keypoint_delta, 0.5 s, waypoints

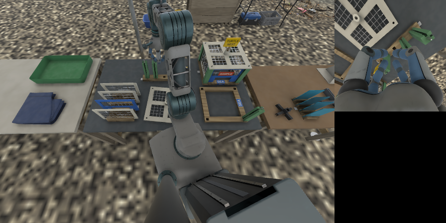R -56 528 657, 0 100 -1, -1 1 100, 25, tips 0 -22 158, 22 0 158, 0 22 158, -21 0 158. Base. Camera 1533, 0 90 44, 100 0 0

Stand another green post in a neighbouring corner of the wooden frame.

R382512562499500498499499507t500500499i500500500m500500500r500500500
